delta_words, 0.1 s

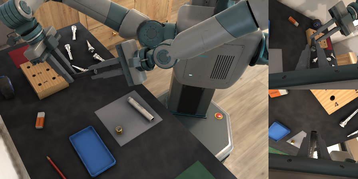R -206 628 602, 48 87 -10, 22 0 98, 19. L -118 584 581, -85 48 20, -32 -78 54, 19. Camera 738, 2 75 66, 100 -2 0

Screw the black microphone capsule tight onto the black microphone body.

R right 0 tipaway 0 close 19 L right 1 tipnear 1 close 6
